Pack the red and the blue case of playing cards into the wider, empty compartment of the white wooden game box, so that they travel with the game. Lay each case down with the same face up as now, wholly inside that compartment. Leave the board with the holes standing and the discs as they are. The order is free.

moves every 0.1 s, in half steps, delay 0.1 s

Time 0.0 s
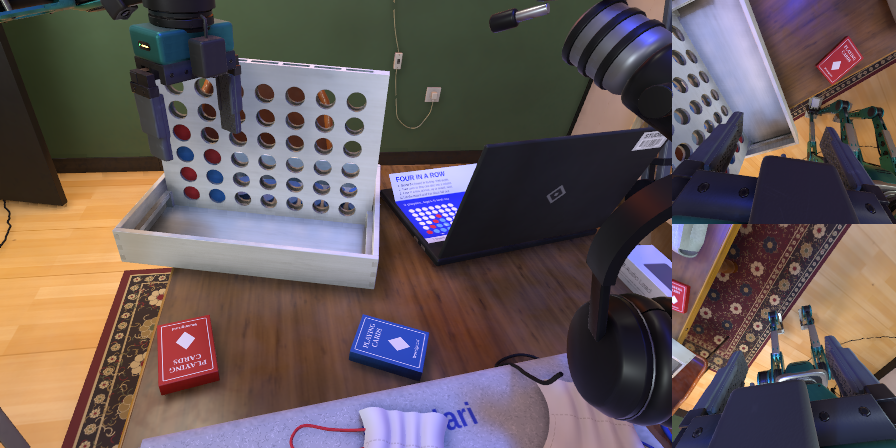C536 R395535276500600500441500419094e346493222 L461557367500600500441500419094e414520421

hold
R500502500
R500506500e500506500 L500498500e500500500
R500512500e500514500 Le500500498
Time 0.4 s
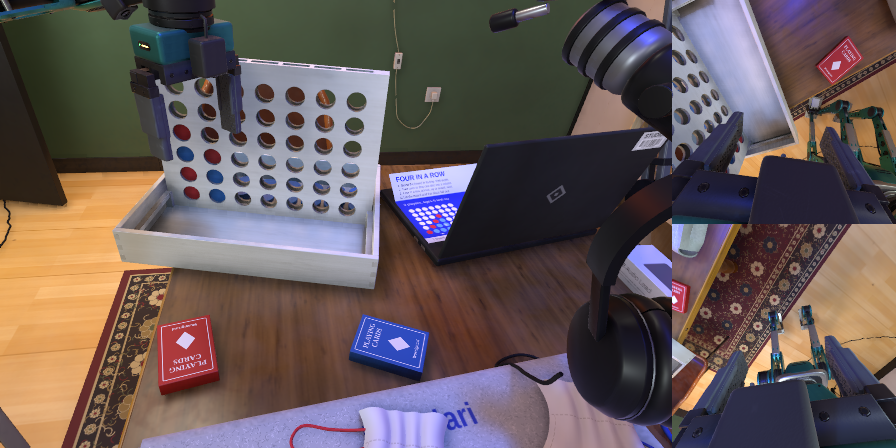C536 R395535277500600500441500419094e346493222 L461557367500600500441500419094e414520421

R500518500e500520500 Le498500498
R500524500e500524500 Le498502498
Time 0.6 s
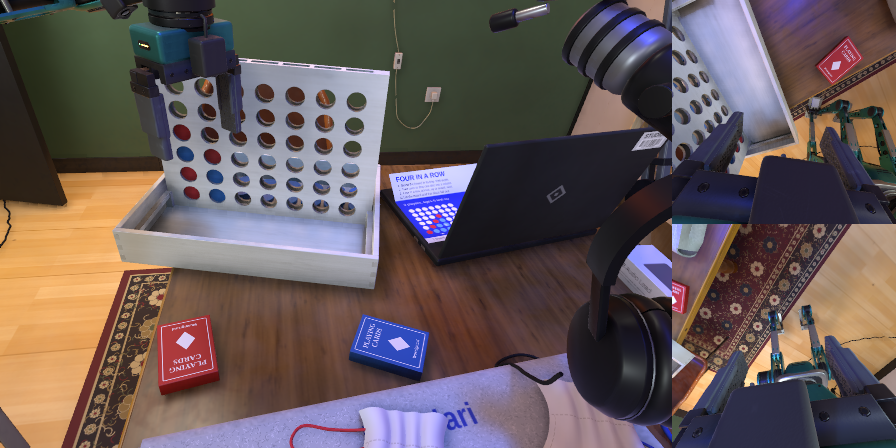C536 R395537276500600500441500419094e346495222 L461557367500600500441500419094e414520421

R500530500e500528500 Le497504496
R500534500e500534500 Le497504496
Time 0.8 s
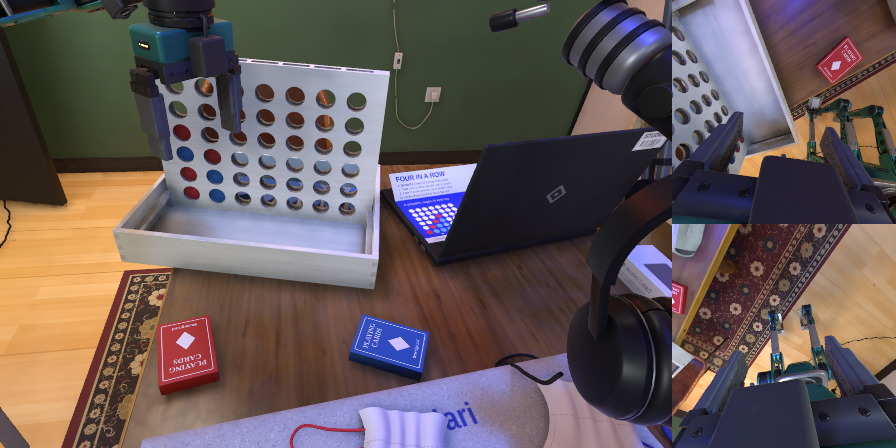C536 R395540277500600500441500419094e346498222 L461556367500600500441500419094e414520421

R500536500e500536500 Le497506494
R500538500e500538500 Le497508494
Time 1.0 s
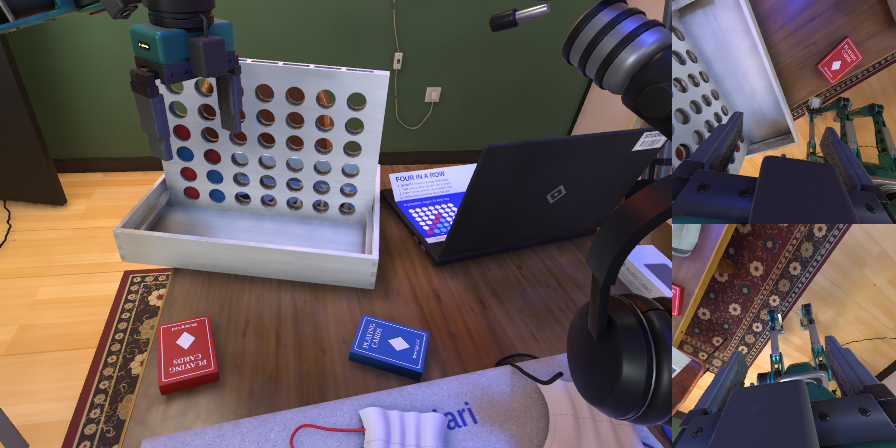C536 R395544276500600500441500419094e346503222 L461557367500600500441500419094e413521420

R500540500e500538500 Le497508492
R500540500e500540500 Le497508492
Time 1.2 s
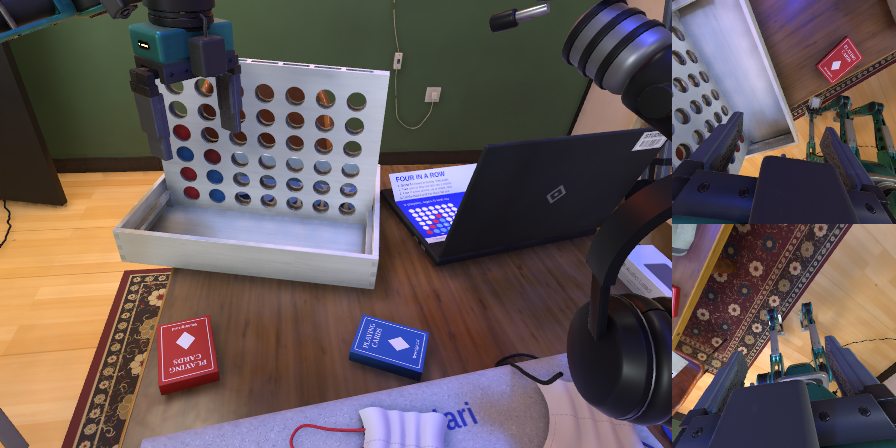C536 R395548277500600500441500419094e346507222 L461557367500600500441500419094e413522419

R500540500e500540500 Le497510492
R500538500e500540500 Le497510492
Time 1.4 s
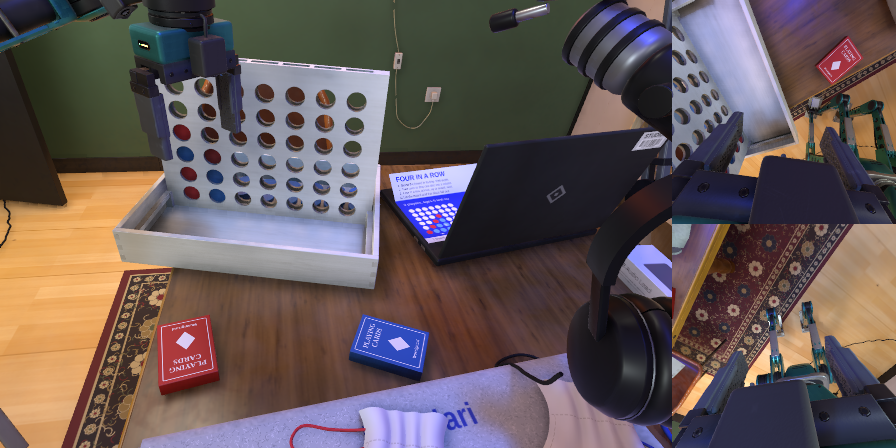C536 R395553276500600500441500419094e346511222 L461556367500600500441500419094e412523419

R500536500e500538500 Le497512490
R500534500e498536502 Le497512490
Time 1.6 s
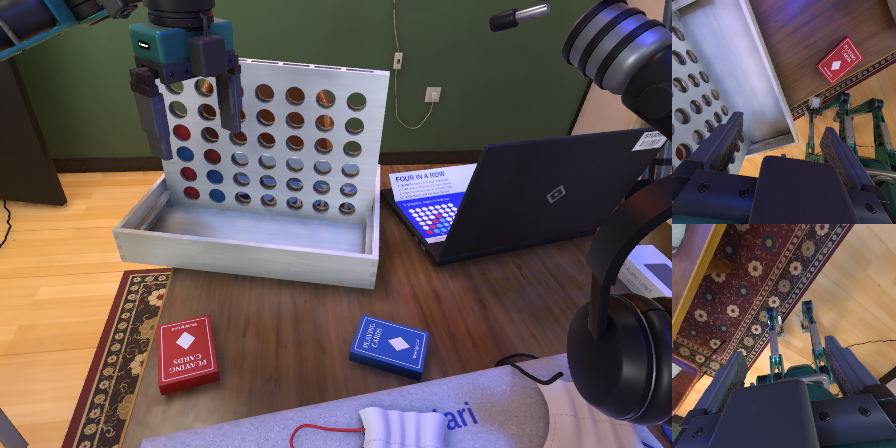C536 R395557276500600500441500419094e346516222 L461556367500600500441500419094e412524418

R500530500e498532502 Le497512490
R500524500e500526500 L500500500e497508492
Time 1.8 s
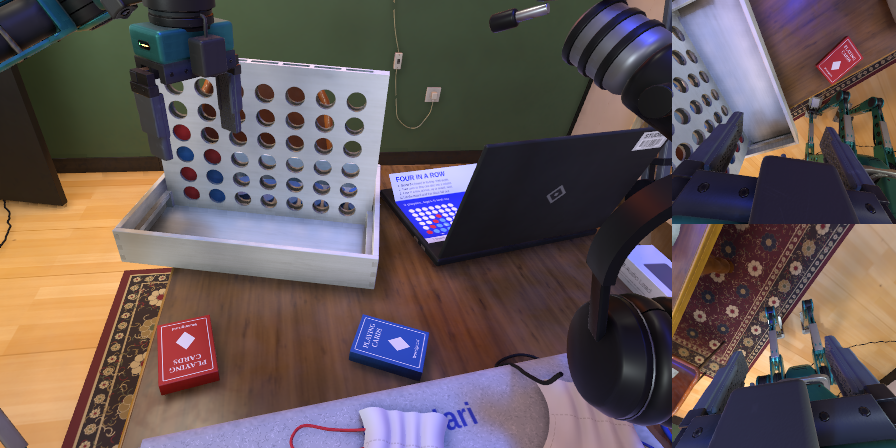C536 R395561276500600500441500419094e346519223 L461557367500600500441500419094e412526416

R500518500e500520500 Le497506496
R500514500e500514500 L500502500
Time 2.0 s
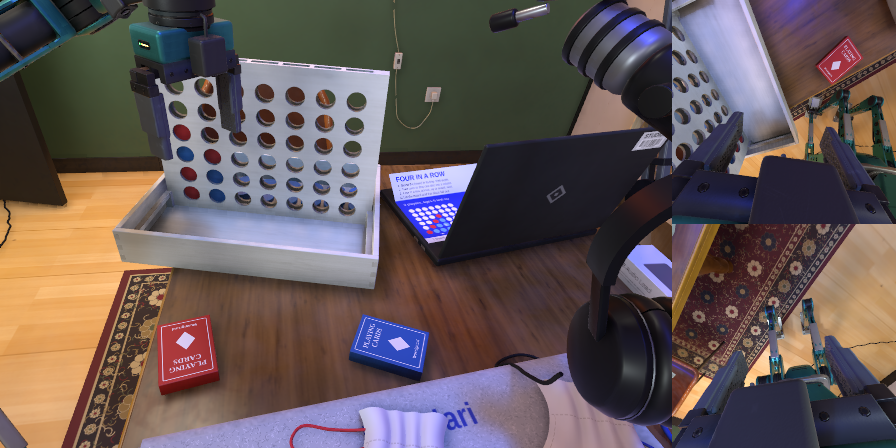C536 R395563276500600500441500419094e346522223 L461556367500600500441500419094e411526416

R500510500
R500504500
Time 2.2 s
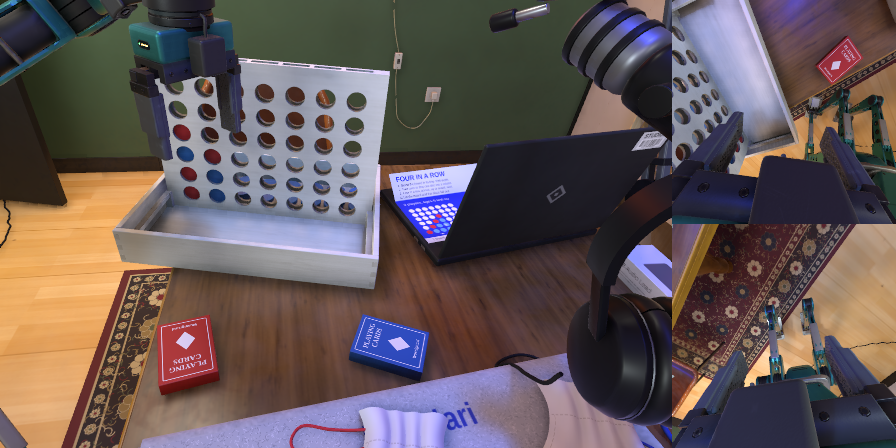C536 R395565276500600500441500419094e346523223 L461557367500600500441500419094e411527416

hold
hold
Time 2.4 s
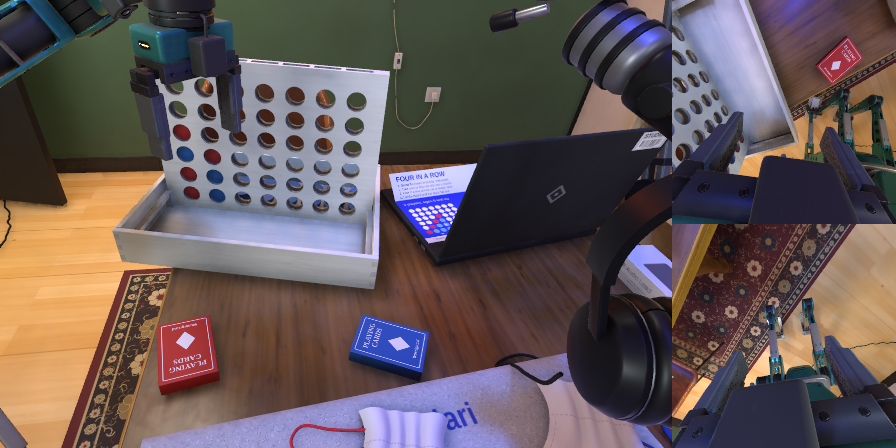C536 R395565276500600500441500419094e346522223 L461556367500600500441500419094e411527416

L500512486500502500500e499490496
L499526470500506502500e500478488
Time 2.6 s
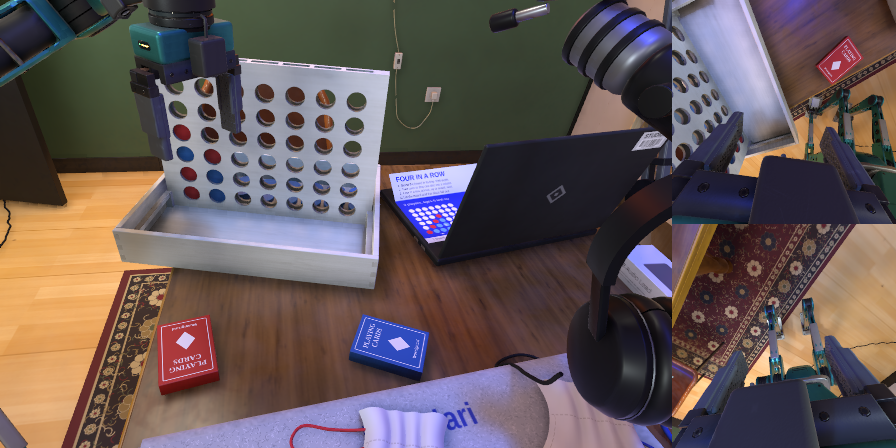C536 R395565277500600500441500419094e346522222 L461558366500600500441500420094e411526415

L497542450503514504500e510474474
L496556434505524505500
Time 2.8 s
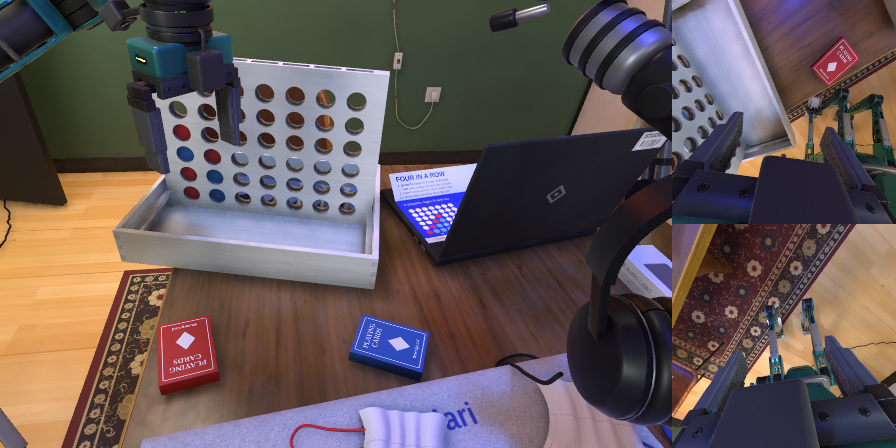C536 R395565276500600500441500419094e346522222 L461562361499600501437500423094e412523413

L497562426507532507500
L499564423507536507500
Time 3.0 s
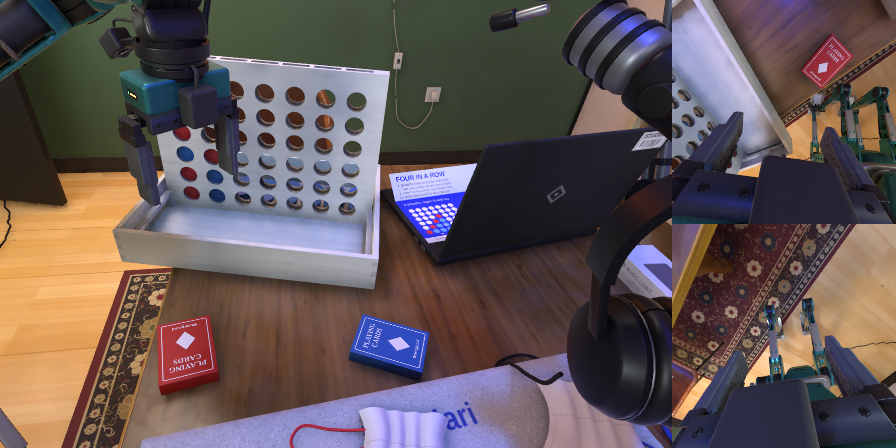C536 R395565277500600500441500419094e346522223 L460569353496600505428500431094e415520407

L497568426507536505500
L497572430505536505500e541500439
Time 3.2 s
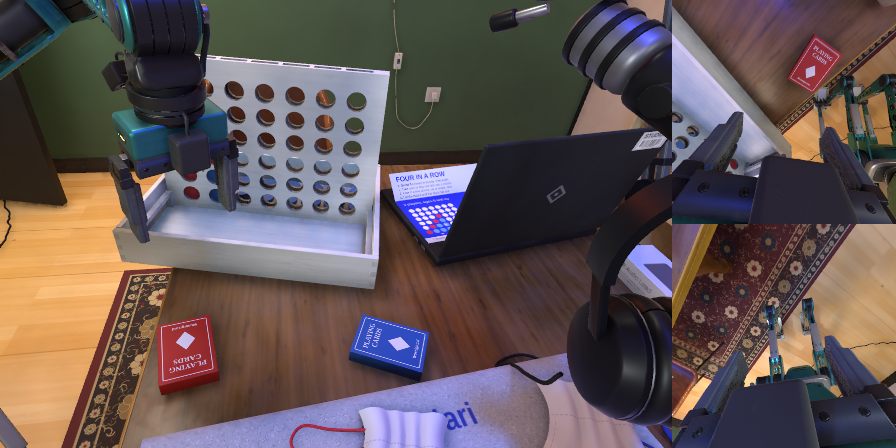C536 R395565276500600500441500419094e346522223 L460576345495600508419501441094e420518400

L499578438507536505500e541510439
L500584447507534505500
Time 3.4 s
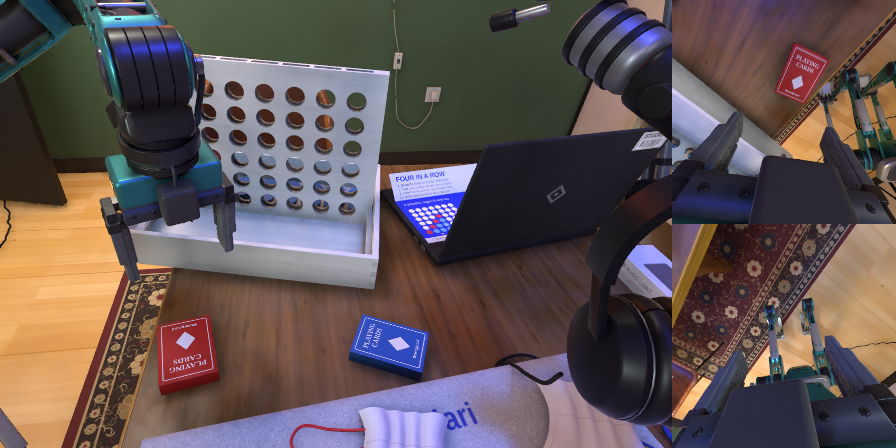C536 R395565276500600500441500419094e346523223 L460585338494599512412500453094e424518392

L499588464505528503500
L501588478504520501500
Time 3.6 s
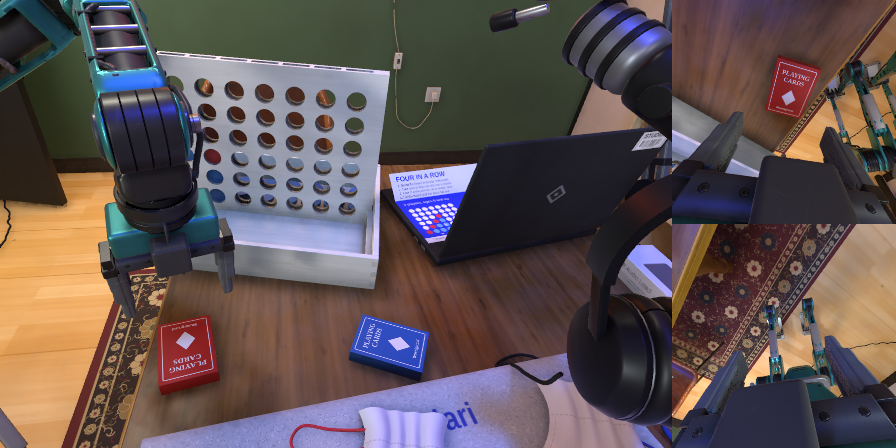C536 R395565276500600500441500419094e346523223 L459595333494599515407500463094e428520387

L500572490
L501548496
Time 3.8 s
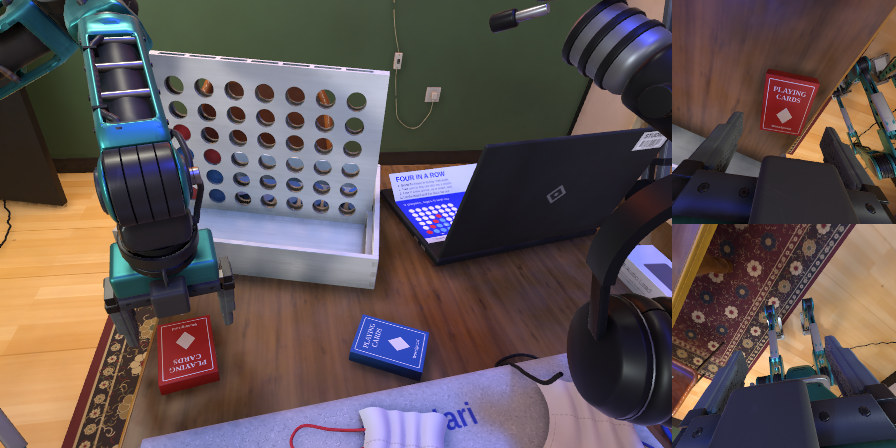C536 R395565276500600500441500419094e346523223 L459603332494598517406500467094e430522383

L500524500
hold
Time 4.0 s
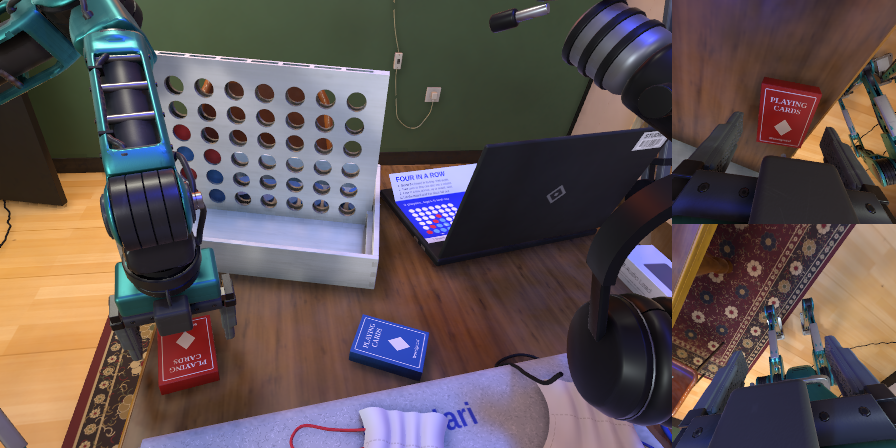C536 R395565276500600500441500419094e346523223 L459606332494598517406500467094e431523383

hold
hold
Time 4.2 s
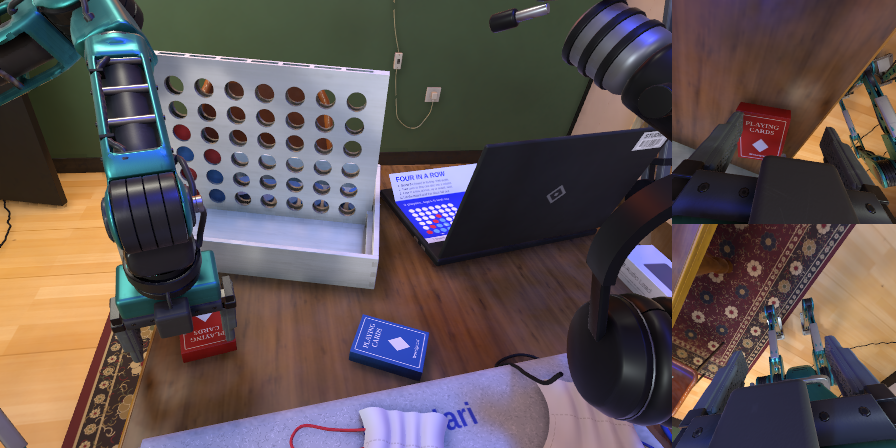C536 R395565276500600500441500419094e346523223 L459606332494598517406500467094e431524383

hold
L504494512504500501500
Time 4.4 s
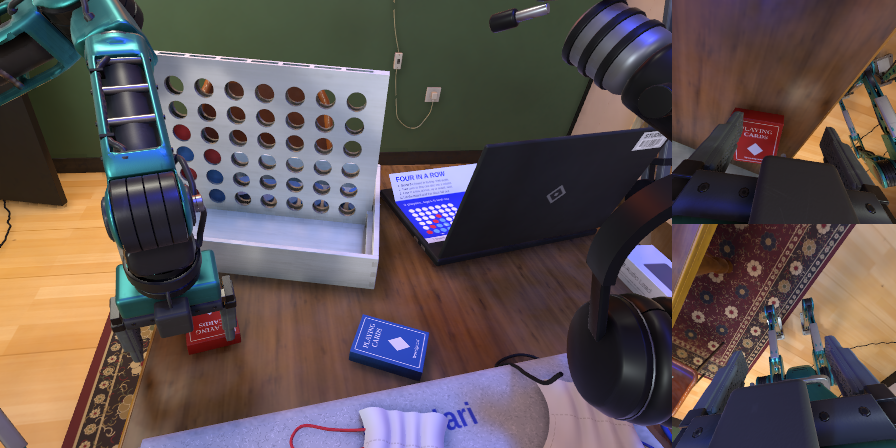C536 R395565276500600500441500419094e346523223 L459606332494598517406500467094e431524383

L506488527509500505500
L511490549517500508500
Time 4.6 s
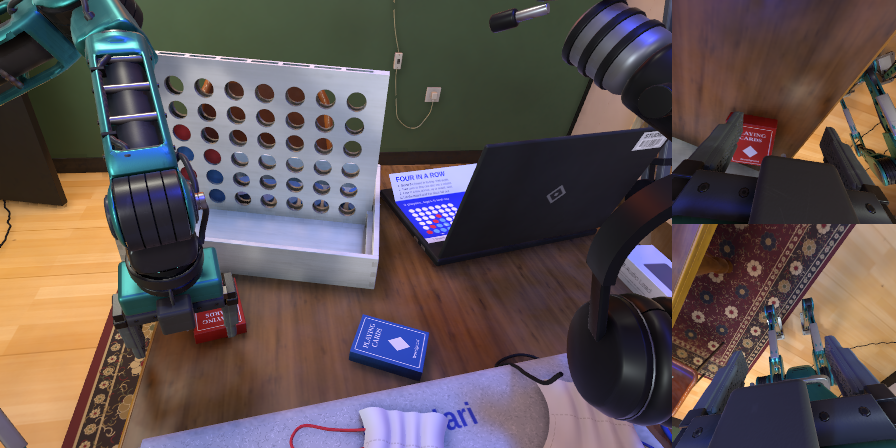C536 R395565276500600500441500419094e346523223 L460605335493598520406500467094e431523383

L516498564524500509500
L514514553519500505500
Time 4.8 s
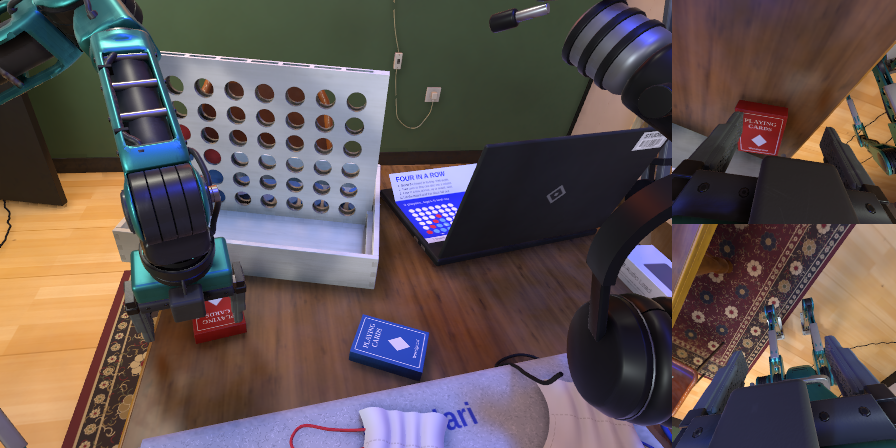C536 R395565276500600500441500419094e346523223 L462604342490595528406500466094e431523383

L509530533509500503500
L504532516
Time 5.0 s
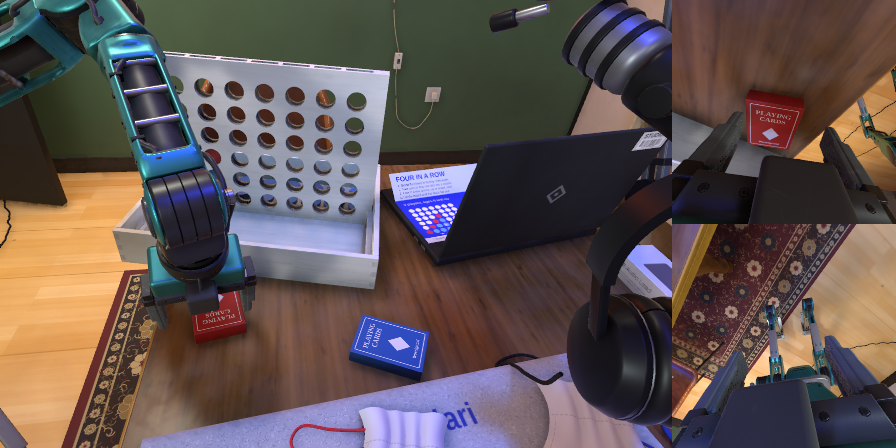C536 R395565276500600500441500419094e346523223 L463608345488594532406500466094e431525383

L501526506
hold
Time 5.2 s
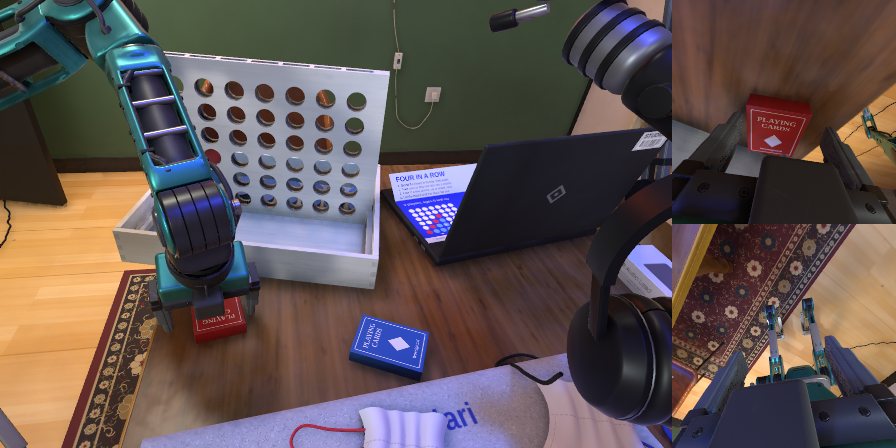C536 R395565276500600500441500419094e346523223 L463610346488594532406500466094e432526383

L500504500
hold
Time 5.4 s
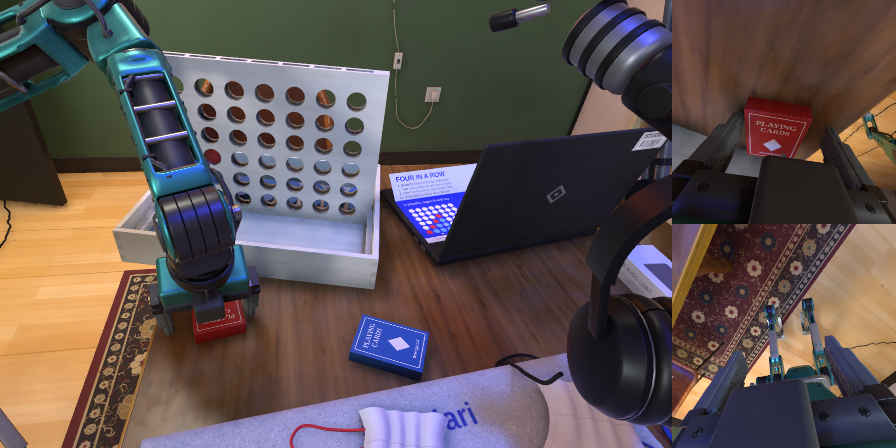C536 R395565276500600500441500419094e346523223 L463611346488594532406500466094e432526383

L500500498500500500460
L500500498500500500460
L500500500500500500460
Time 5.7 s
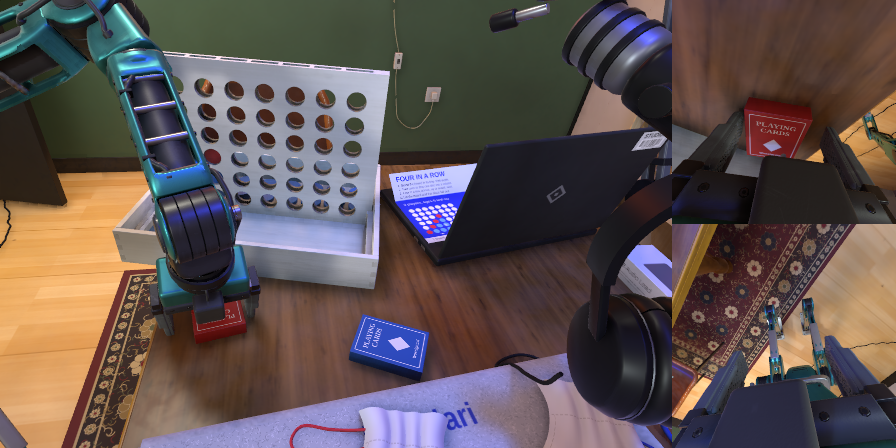C536 R395565276500600500441500419094e346523223 L463611346488594532406500466094e432526383

hold
hold
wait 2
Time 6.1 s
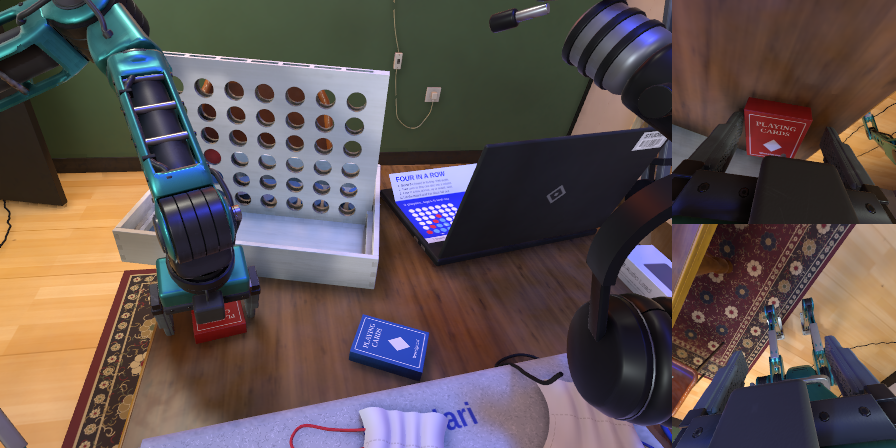C536 R395565276500600500441500419094e346523223 L463611346488594532406500466091e432526383

L500500500500500500460
L500500500500500500460
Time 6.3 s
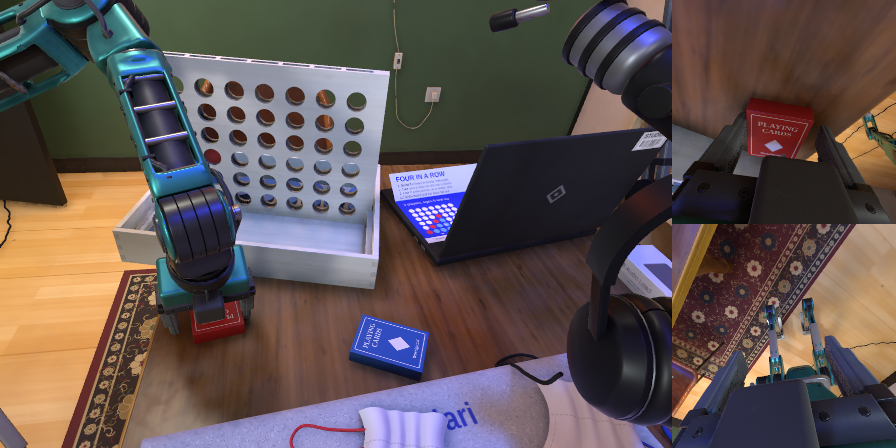C536 R395565276500600500441500419094e346523223 L463611346488594532406500466073e432526383

L500500500500500500460
L500500500500500500490
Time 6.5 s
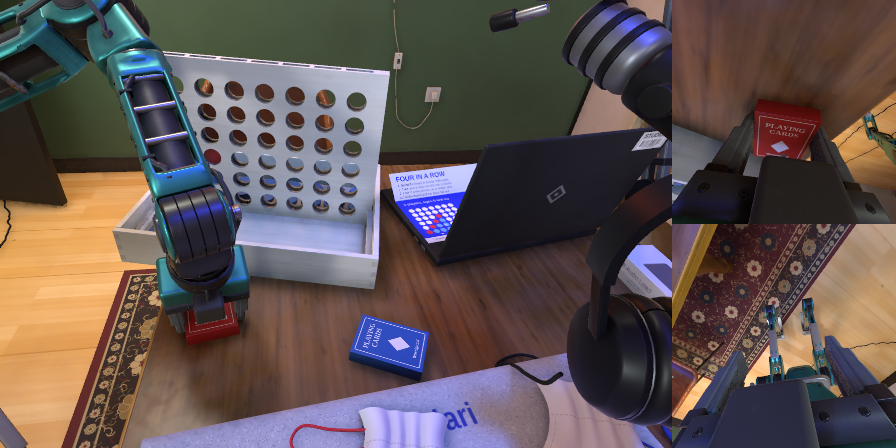C536 R395565276500600500441500419094e346523223 L463611346488594532406500466066e432526383

L500500500500500500490
L500492500500500500490
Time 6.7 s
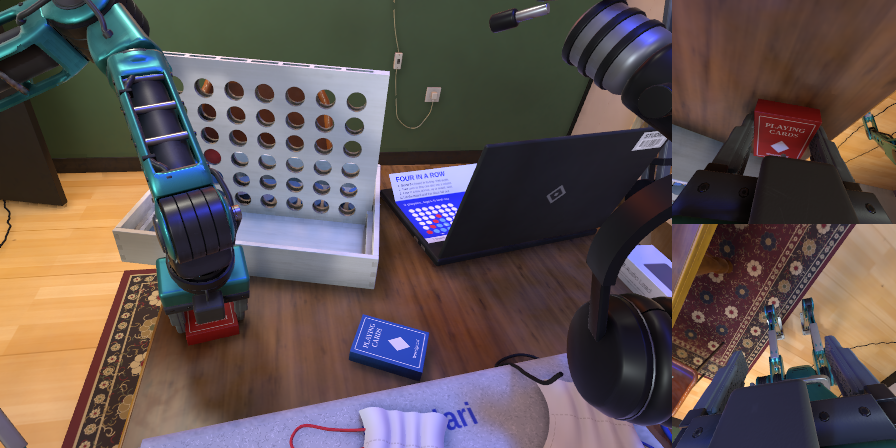C536 R395565276500600500441500419094e346523223 L463611346488594532406500466065e432526383

L500478500
L500460500
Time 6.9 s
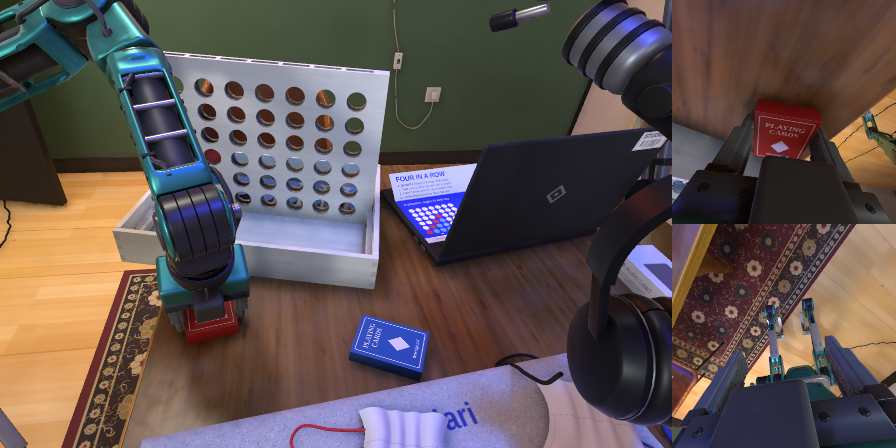C536 R395565276500600500441500419094e346523223 L463609346488594532406500466065e432525384

L500440500
L500438500
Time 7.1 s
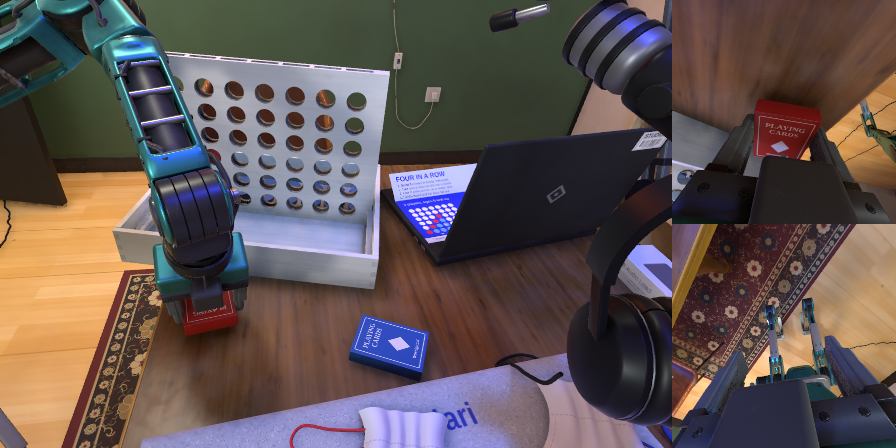C536 R395565276500600500441500419094e346523223 L463603346489594532406500467065e430523385

L500452500
L500472500
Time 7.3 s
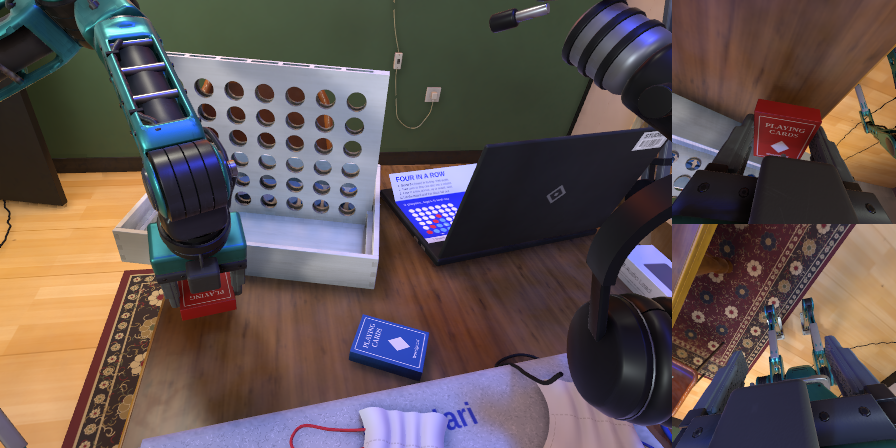C536 R395565276500600500441500419094e346523223 L463597346488594532406500466065e429521386

L500488500
L500496500
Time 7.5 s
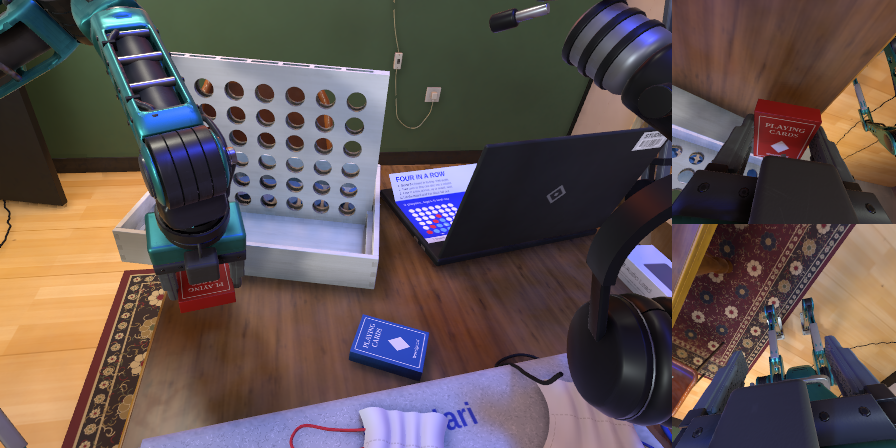C536 R395565276500600500441500419094e346523223 L463596346488594532406500466065e429521386

hold
hold
L510490511
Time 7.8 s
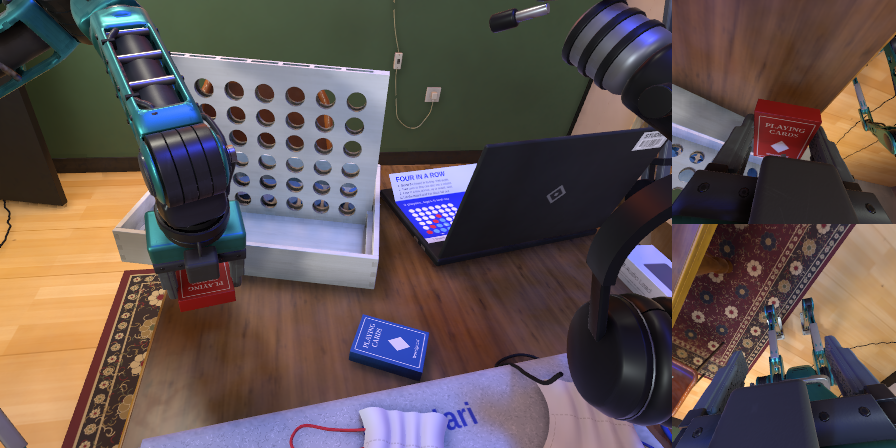C536 R395565276500600500441500419094e346523223 L463595346488594532406500466065e429521386

L524478525500504500500
L541472544500514500500
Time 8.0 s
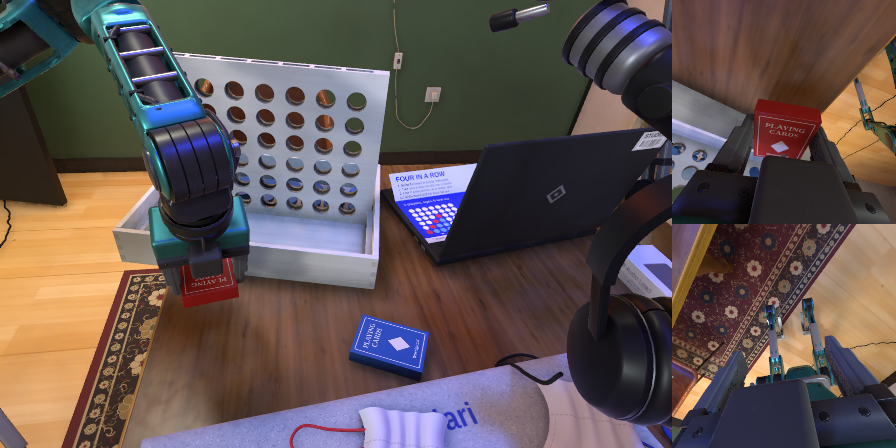C536 R395565276500600500441500419094e346523223 L466593349489594532405500468065e428521387

L558472560502522500500
L567478569502526500500
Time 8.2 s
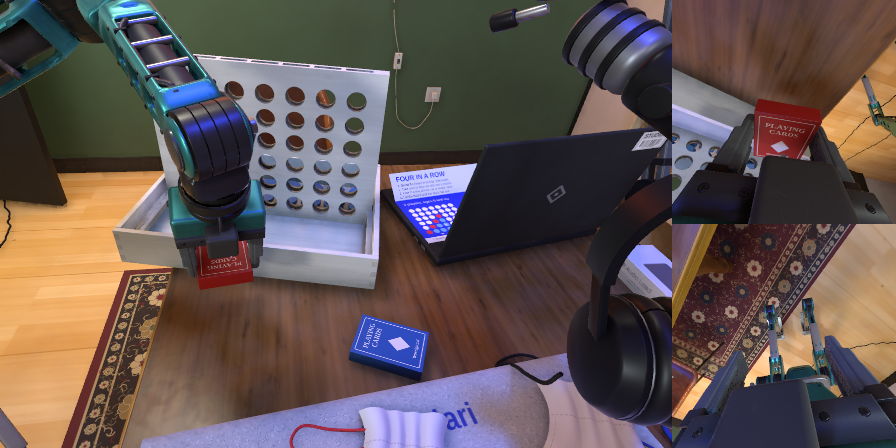C536 R395565276500600500441500419094e346523223 L472590355491594533403500476065e427522389

L572486574502528500500
L574494576500528498500
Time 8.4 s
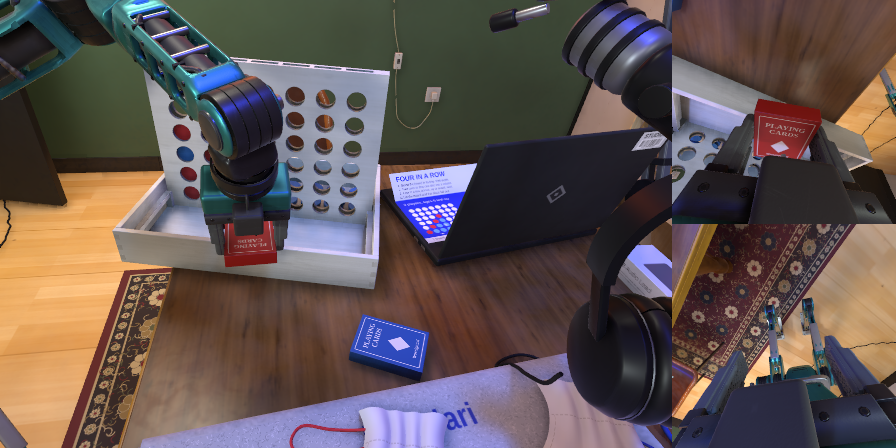C536 R395565276500600500441500419094e346523223 L480588363495594534401499486065e427523391

L574502576500528498500
L572514574502528500500
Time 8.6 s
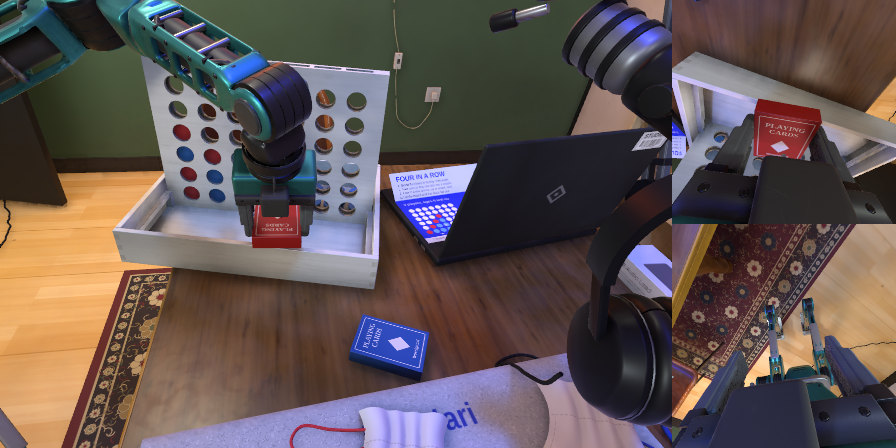C536 R395565277500600500441500419094e346523223 L490589374499594533400499499065e428526393

L567530569502526500500
L553556555502518498500
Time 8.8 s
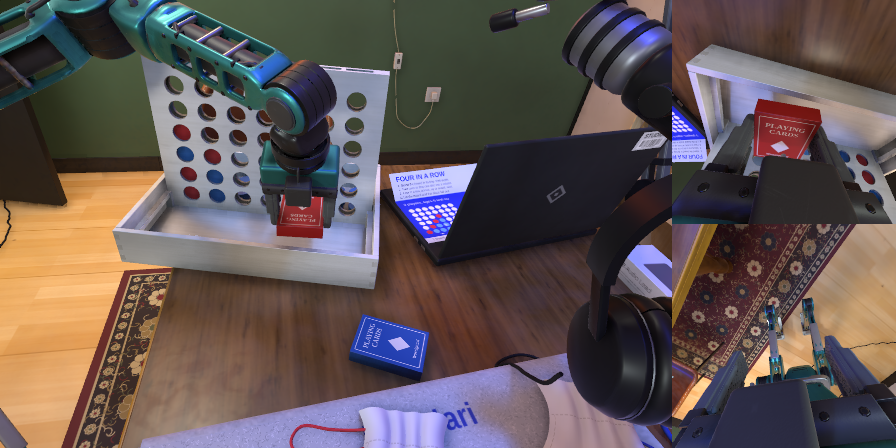C536 R395565276500600500441500419094e346523223 L496591379501594534400499507065e430529393

L538574539
L521570519
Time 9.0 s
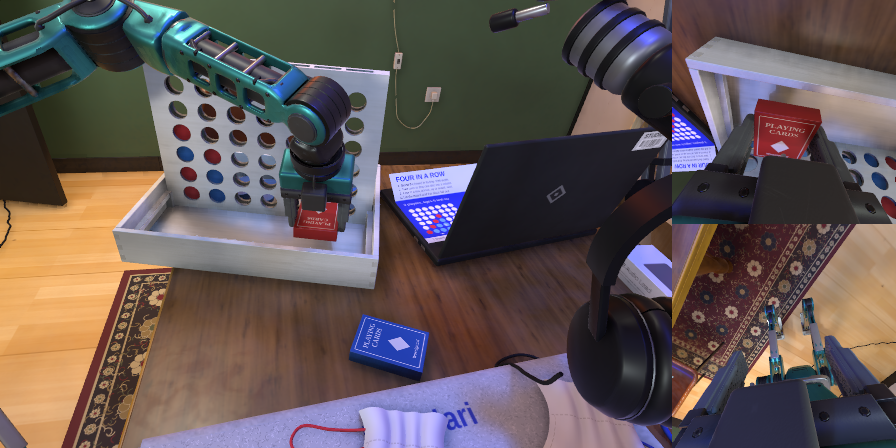C536 R395565277500600500441500419094e346523223 L500599384503594534400500510065e431533392

L507556505
L500540498
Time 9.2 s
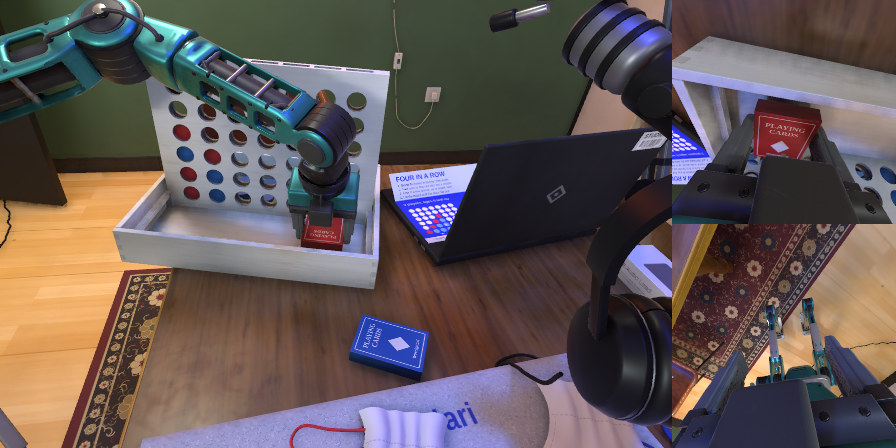C536 R395565276500600500441500419094e346523223 L501606385503594534400500510065e433535392

L500526498500502500500
L500512498
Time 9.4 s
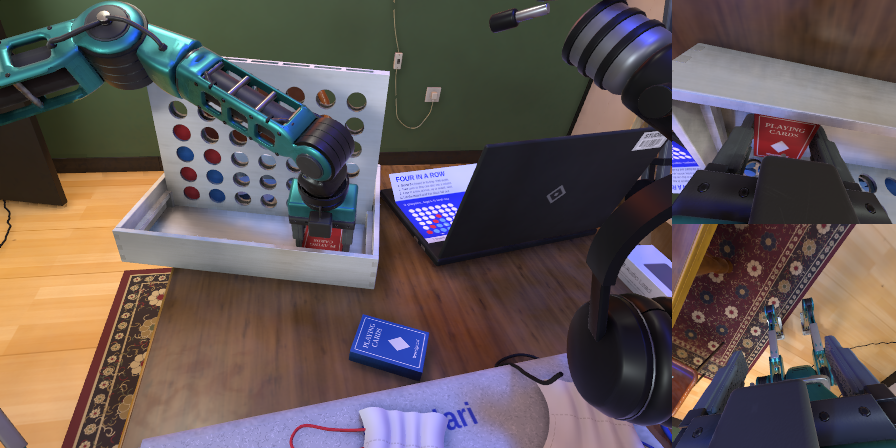C536 R395565276500600500441500419094e346523223 L501609385504594534401500510065e433536391

L500504500500500500518
hold
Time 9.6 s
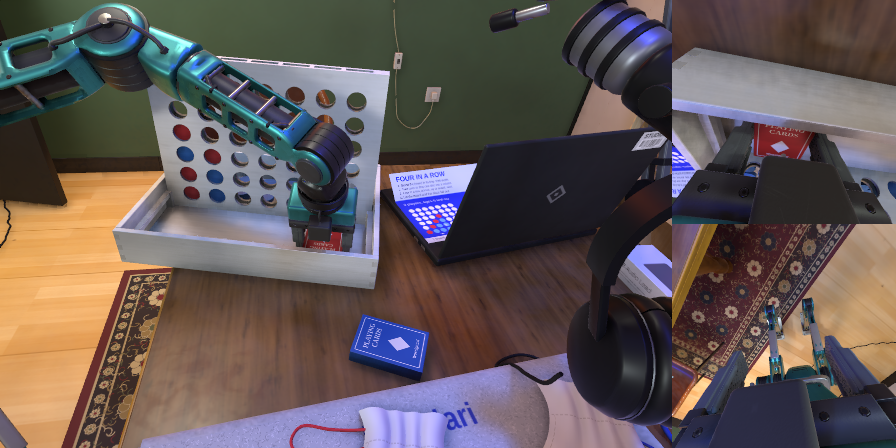C536 R395565276500600500441500419094e346523223 L501609385504594534401500511065e433537391

L500500500
hold
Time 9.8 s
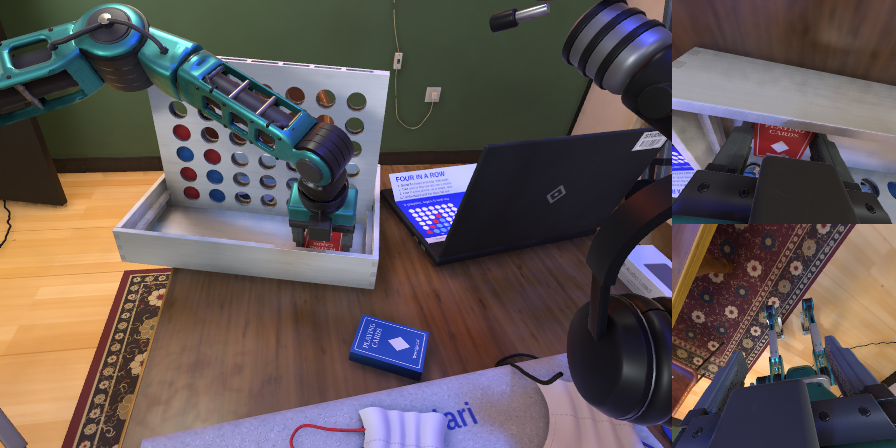C536 R395565276500600500441500419094e346523223 L501609385504594534401500510074e433537391

hold
hold
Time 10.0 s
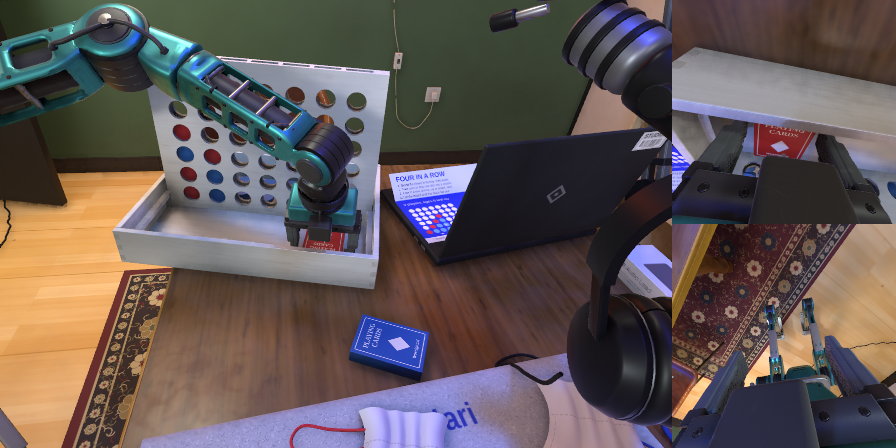C536 R395565276500600500441500419094e346523223 L501609385504594534401500510083e433537391

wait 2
L500482500
L502460498
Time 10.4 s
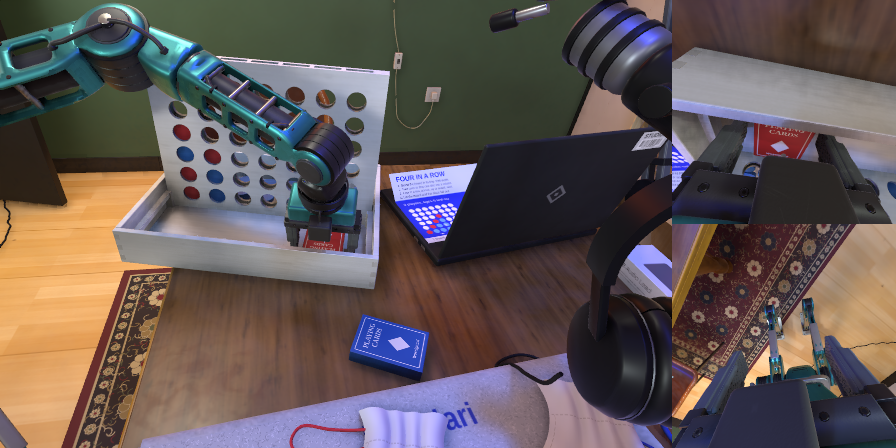C536 R395565276500600500441500419094e346523223 L501609385504594534401500510083e433536391

L506436487498498500500
L510422474494492501511
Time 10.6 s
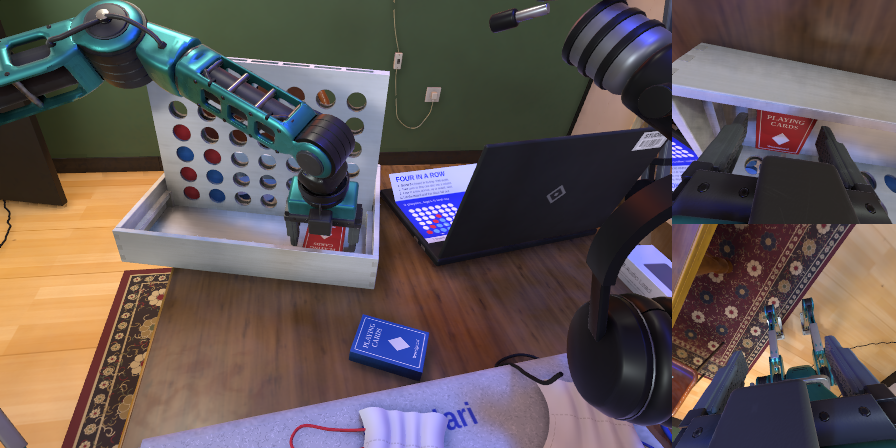C536 R395565276500600500441500419094e346523223 L501603384503594534401500510083e432534391

L516434457484474500500
L520458444473458498500
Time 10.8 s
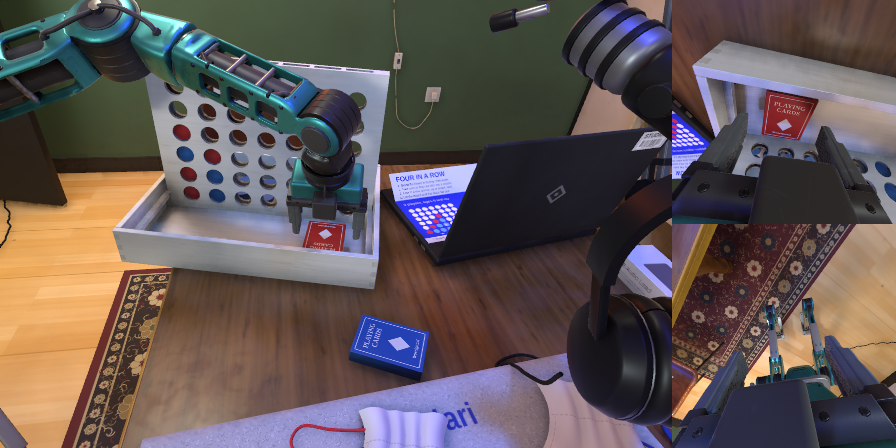C536 R395565276500600500441500419094e346523223 L503594381502595531400500505083e433532387

L523478440469450497500
L525486438467448493500
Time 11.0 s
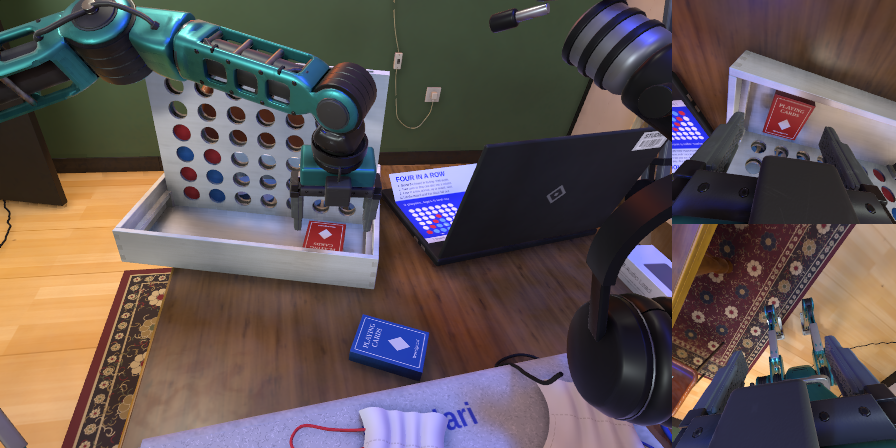C536 R395565276500600500441500419094e346523223 L505591374498598520401501487094e436534381

L527492437468448489500
L529496439470448486500
